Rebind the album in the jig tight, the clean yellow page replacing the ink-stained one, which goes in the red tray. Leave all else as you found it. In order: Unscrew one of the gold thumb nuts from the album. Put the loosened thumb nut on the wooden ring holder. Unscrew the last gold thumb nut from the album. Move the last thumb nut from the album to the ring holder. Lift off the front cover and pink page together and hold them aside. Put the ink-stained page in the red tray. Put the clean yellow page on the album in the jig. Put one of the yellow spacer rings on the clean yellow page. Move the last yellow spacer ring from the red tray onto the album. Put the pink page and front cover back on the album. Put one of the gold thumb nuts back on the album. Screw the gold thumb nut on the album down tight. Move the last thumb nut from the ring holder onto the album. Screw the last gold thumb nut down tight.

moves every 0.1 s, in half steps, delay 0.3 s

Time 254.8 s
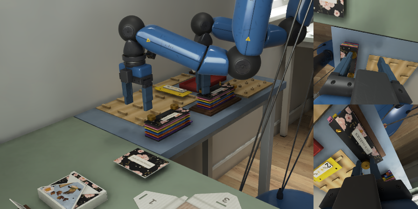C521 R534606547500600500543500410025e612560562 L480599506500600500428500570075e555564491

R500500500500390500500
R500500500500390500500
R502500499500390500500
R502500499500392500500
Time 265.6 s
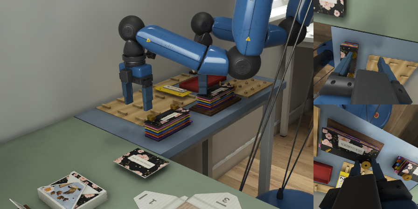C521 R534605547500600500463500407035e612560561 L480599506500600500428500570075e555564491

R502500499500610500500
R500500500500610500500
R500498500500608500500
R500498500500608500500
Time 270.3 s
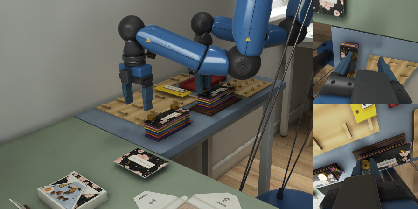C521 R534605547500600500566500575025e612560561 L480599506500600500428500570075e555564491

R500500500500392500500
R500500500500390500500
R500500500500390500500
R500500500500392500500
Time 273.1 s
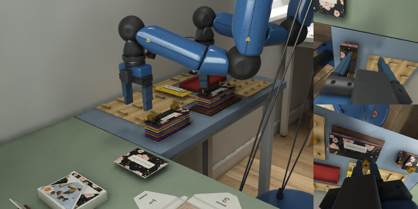C521 R538602553500600500463500407024e615561563 L480599506500600500428500570075e555564491

R549518592500538500500
R550518591502538499500
R547520586502538499500
R542520580502536499500
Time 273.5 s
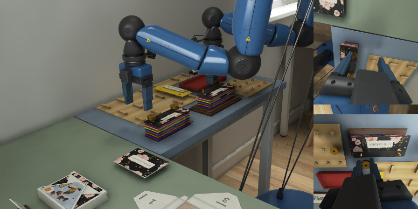C521 R548606573500600499438499421024e626564568 L480599506500600500428500570075e555564491

R531520558502536499500
R518520536502538499500
R507522517502538499500
R502522503500538500500
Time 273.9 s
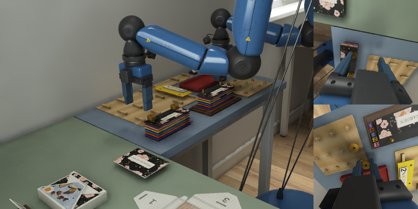C521 R557610590500600499418500442024e633564568 L480599506500600500428500570075e555564491

R499518498500536500500
R499516498500534500500
R500508500501522502500
R502502499
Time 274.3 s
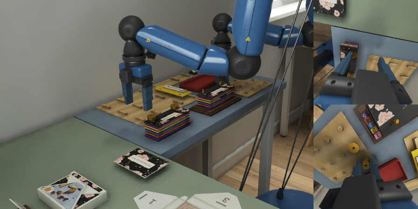C521 R558615592500600500405500468024e634564568 L480599506500600500428500570075e555564491

hold
hold
R500500500500500500516
hold
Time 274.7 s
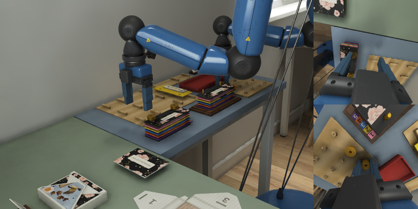C521 R558616592500600500402500478024e634564568 L480599506500600500428500570075e555564491

hold
hold
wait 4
R500496500
R500484500
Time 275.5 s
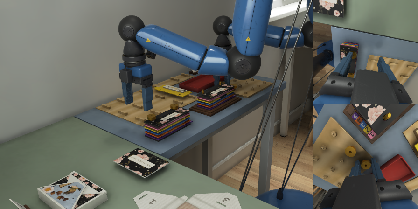C521 R558616592500600500402500478040e634564568 L480599506500600500428500570075e555564491

R499472498500502500535
R498468492500516500500
R494468482499530498500
R489470465499536498500
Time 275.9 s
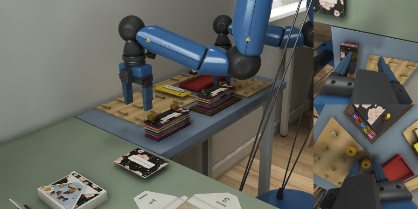C521 R558614592500600500402500478040e634564568 L480599506500600500428500570075e555564491

R484472449500536500500
R484482440500536500500
R482494437500536500500
R481500435500536500500
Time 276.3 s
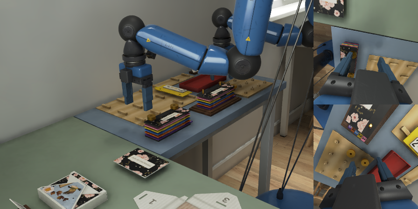C521 R556607586500600500400500501075e632564568 L480599506500600500428500570075e555564491

R481500435498536501500
R482500437498536501500
R482500437500538500500
R481498439500538500500
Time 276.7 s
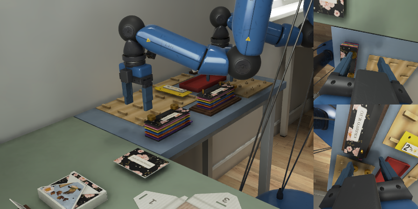C521 R552606572500600501404500528075e630564567 L480599506500600500428500570075e555564491

R482498446497536499500
R489498460497536499500
R493500476498534501500
R498510489500520500500
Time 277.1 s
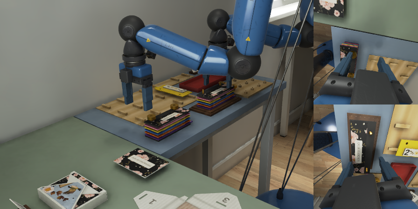C521 R548606558500600501416500554075e625564565 L480599506500600500428500570075e555564491

R501518497500506500500
R500522500
R500522500
R500512500
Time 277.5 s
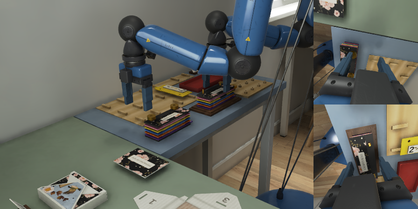C521 R547607553500600500428500569075e624563564 L480599506500600500428500570075e555564491

hold
hold
hold
R498500501500498500478
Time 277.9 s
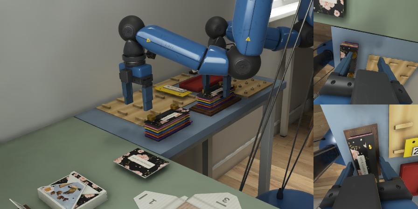C521 R547610553500600500428500569075e625563564 L480599506500600500428500570075e555564491

hold
hold
hold
hold
hold
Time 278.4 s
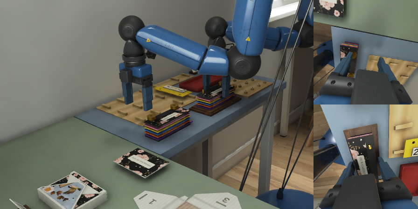C521 R546611553500600500427500569058e625563564 L480599506500600500428500570075e555564491

R500498500
R500488500
R502476499
R502472499
R500472500
R500472500
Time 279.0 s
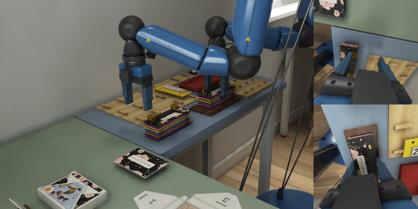C521 R547609553500600500427500569058e625563564 L480599506500600500428500570075e555564491

R500474500
R500486500
hold
hold
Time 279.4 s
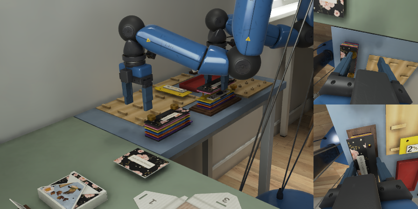C521 R547603553500600500427500569058e623563564 L480599506500600500428500570075e555564491

R499498514 L509500508
R502500531 L523502517
R514500548 L546502531
R530500559 L564502546
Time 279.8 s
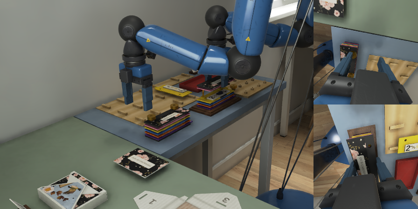C521 R547602554500600500427500569058e623563564 L480599506500600500428500570075e556564491

R543500563 L577502553
R553500560 L582502554
R559500554 L581502557
R561502550 L581502557
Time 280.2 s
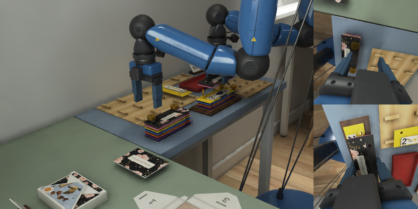C521 R551602565500600500427500569058e629564567 L492600514500600500428500570075e565565489

R564502546 L581502557
R566502543 L580504558
R571508540 L581504557
R575516538 L581502557
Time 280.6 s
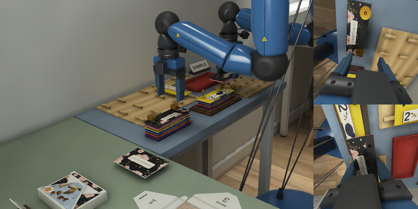C521 R564602577500600500427500569058e642565566 L510600527500600499428500570075e573564482

R576520535 L582502559
R576520532 L581502560
R577520529 L576502555
R572518525 L570502550
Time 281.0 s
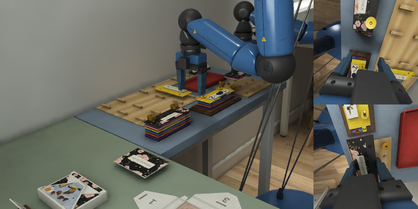C521 R580605586500600500427500569058e656563561 L528601540499600499428500570075e572563477

R554518517 L552502537
R531518510 L530502524
R514512504 L514502513
hold
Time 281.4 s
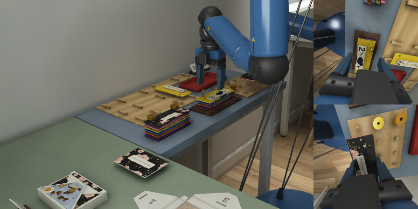C521 R596609592500600500427500569058e665560551 L544601551499600499428500570075e568564478

hold
hold
L500512500
L500526500
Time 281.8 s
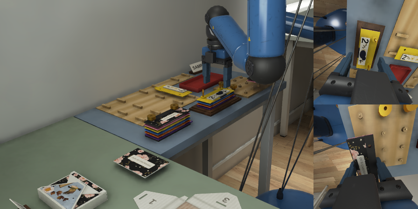C521 R599611593500600500427500569058e666559549 L547602553500600500428500570075e567564479

L498534501500498500500
L498534501
L498532501
L500526500
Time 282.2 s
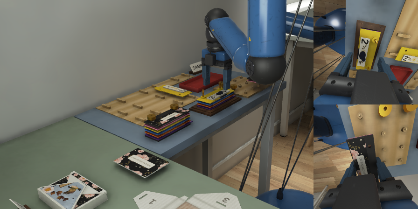C521 R599611593500600500427500569058e666559549 L547606553500600500428500569075e567564478

L501514502
hold
hold
L500498500500500500478
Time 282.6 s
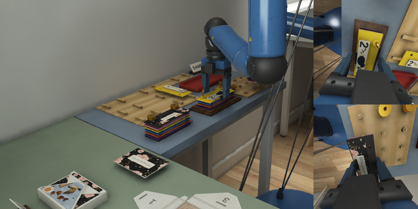C521 R599611593500600500427500569058e666559549 L547612553500600500428500569075e568564477

hold
L500500500
hold
hold
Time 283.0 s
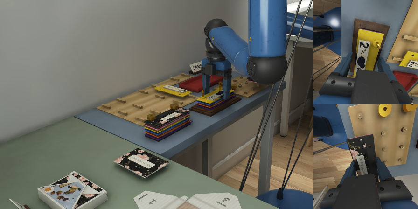C521 R599611593500600500427500569058e666559549 L547612554500600500428500569067e568564477

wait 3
L500486500
L500474500
L500468500
L500468500
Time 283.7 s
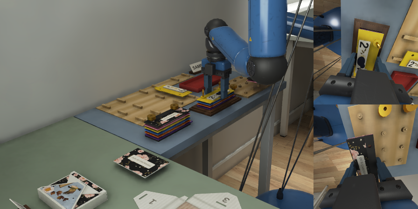C521 R599611593500600500427500569058e666559549 L547612554500600500428500569057e568564477

L500470500
L500472500
L500484500
hold
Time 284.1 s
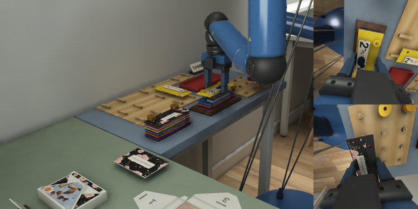C521 R599611593500600500427500569058e666559549 L547605554500600500428500569057e567564479

hold
L499498510
L497498523
L496500544
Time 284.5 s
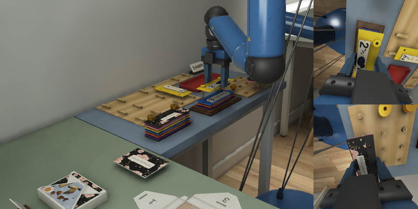C521 R599611593500600500427500569058e666559549 L547602554500600500428500569057e567564479

L493500564
L492498574
L492498578
L490498579
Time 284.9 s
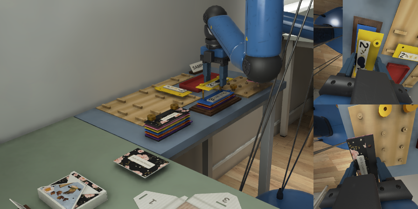C521 R599611593500600500427500569058e666559549 L546602561500600500428500569057e564565489

L490500579
L492510578
L492522578
L490526579
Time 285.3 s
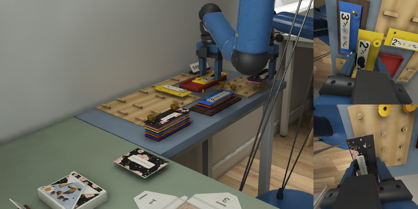C521 R599611593500600500427500569058e666559549 L544602578500600499428501569057e561563506

L490526579503502501500
L493524576
L493524569
L494526550
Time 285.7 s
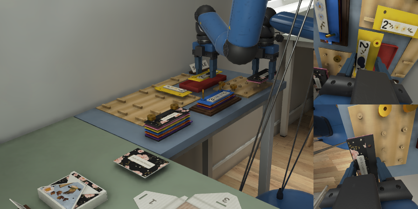C521 R599611593500600500427500569058e666559549 L542607596500600499428501569057e558559521

L495524528
L498514513
L499504503500500500500
hold
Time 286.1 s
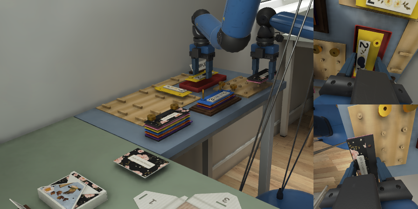C521 R599611593500600500427500569058e666559549 L540613609500600500428500570057e556554531

hold
L499514498
L501526497
L501526497
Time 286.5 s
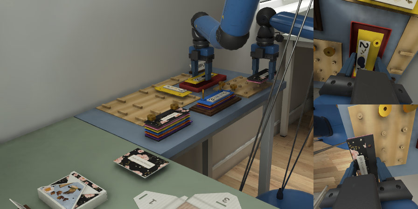C521 R599611593500600500427500569058e666559549 L540614610500600500428500570057e556553532

L500518500
L500510500
hold
hold
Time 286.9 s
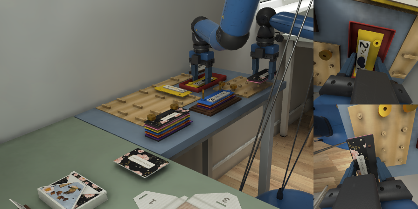C521 R599611593500600500427500569058e666559549 L540620610500600500428500570057e556553532

hold
L500500500500502500510
L500500500500502500506
hold
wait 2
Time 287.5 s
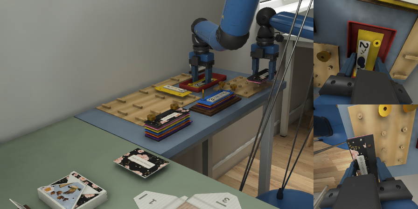C521 R599611593500600500427500569058e666559549 L540620610500600500429500570057e556553532

hold
L499488498
L500470500
L499466498500508500511
L495476496500522500500
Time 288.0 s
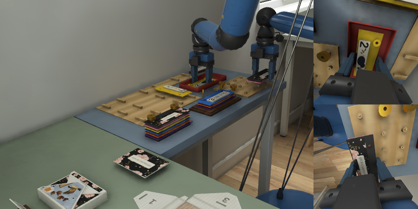C521 R599611593500600500427500569058e666559549 L540620610500600500429500570063e556553532

L487486489500534500500
L479490484500536500500
L475492480500536500500
L473494477500538500500
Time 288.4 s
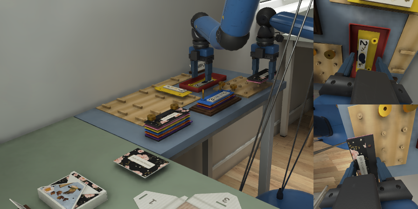C521 R599611593500600500427500569058e666559549 L539614609500600500437500578073e555554531

L471492478500536500500
L470492476500536500500
L470496476500536500500
L471498478500536500500
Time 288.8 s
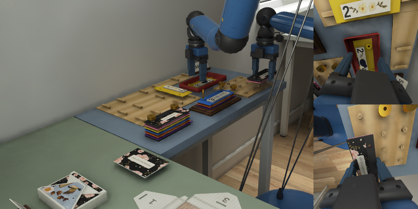C521 R599611593500600500427500569058e666559549 L533612605500600500462500593074e554556527

L471498478498536501500
L470500476498536501500
L470500476500536500500
L471500478500536500500
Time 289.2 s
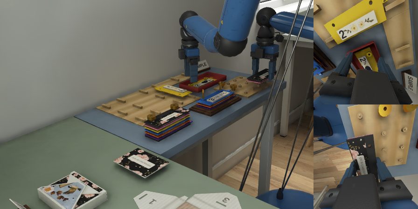C521 R599611593500600500427500569058e666559549 L527611600500600500489500599074e552557524

L471500478500538500500
L470500476500536500500
L473502477500536500500
L471502478500536500500
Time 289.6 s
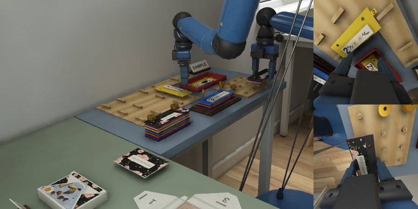C521 R599611593500600500427500569058e666559549 L520611594500600500517500598074e551558520

L471500478500536500500
L474500478498536501500
L478502482498536501500
L486502487500536500500
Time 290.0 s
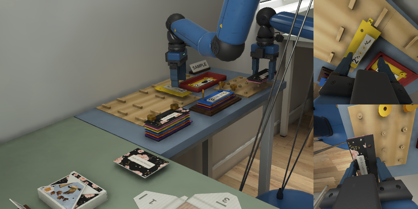C521 R599611593500600500427500569058e666559549 L513611589501600500544500590074e549559518

L492502493500528500500
L497500499500514500500
hold
hold
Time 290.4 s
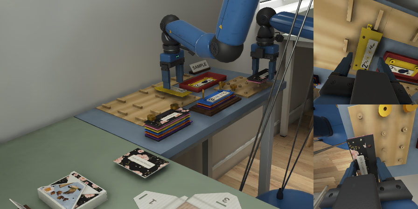C521 R599611593500600500427500569058e666559549 L509612586500600500567500574074e549559517

L500516500
L500530500
L500528500
L500520500
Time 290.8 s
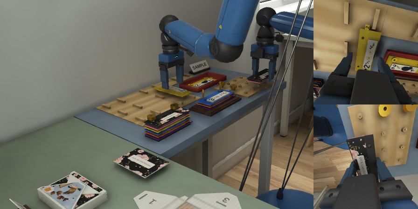C521 R599611593500600500427500569058e666559549 L509612586500600500570500572074e549559517

hold
hold
L500500500501500502479
hold
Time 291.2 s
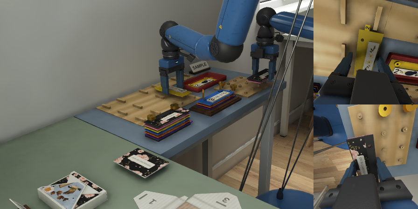C521 R599611593500600500427500569058e666559549 L509618586500600500569500572074e549559517

hold
hold
hold
hold
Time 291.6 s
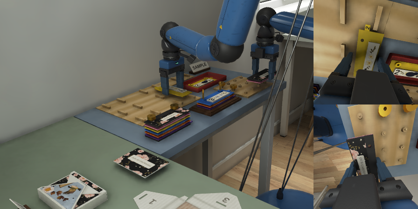C521 R599611593500600500427500569058e666559549 L509618586500600500569500572066e549559516

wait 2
L500488500
L502478499500504500500
L505476497500516500500
L511476491499530498500
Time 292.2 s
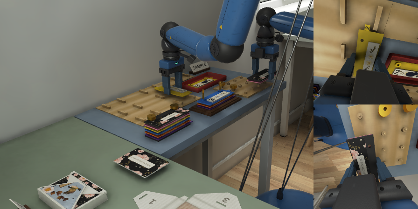C521 R599611593500600500427500569058e666559549 L509618586500600500569500572057e549559516

L521474484500536500500
L527476475500536500500
L533476469500536500500
L536476470500536500500
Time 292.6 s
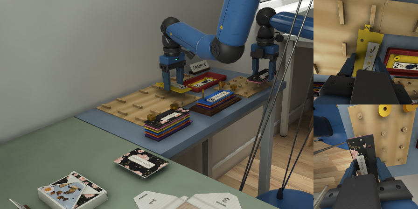C521 R599611593500600500427500569058e666559549 L511612584500600500580500560057e550560514

L536476470499536498500
L535478468499536498500
L535478468500536500500
L536478470500536500500
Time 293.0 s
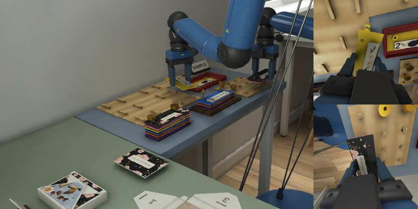C521 R599611593500600500427500569058e666559549 L518607578500600500594500535057e555562507

L538486469500536500500
L537496467499536498500
L535500468497536499500
L536500470500536500500
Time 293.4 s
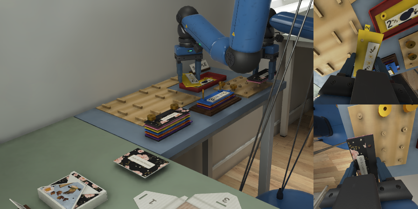C521 R599611593500600500427500569058e666559549 L526602571500600501600500508057e560564500

L536500470500536500500
L535500468500536500500
L535500468500536500500
L536500470500536500500
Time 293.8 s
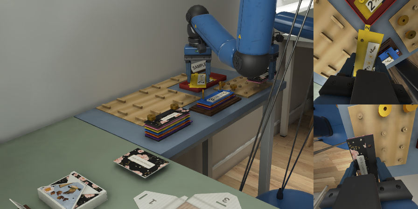C521 R599611593500600500427500569058e666559549 L534602564500600500598500480057e563565492

L534500471500536500500
L531500473499536498500
L521502481499536498500
L514504488500534500500
